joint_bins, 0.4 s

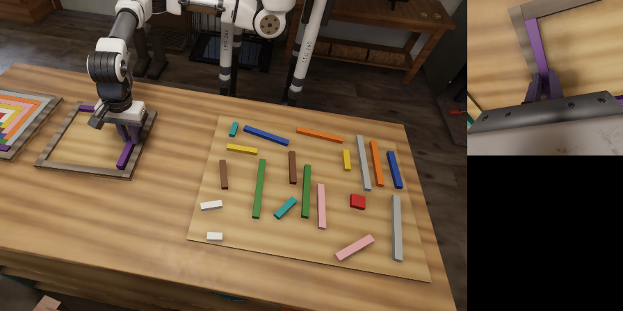R joints 86 97 -91 97 -83 86 7, 666 -324 43, 4 1 -100, 6 -100 0, 16. Torso joints 578. Base. Camera 1125 13 641, -61 -6 -79, -17 98 6

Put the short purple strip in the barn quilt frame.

123 128 125 123 129 131 128 28 128 128 128 128
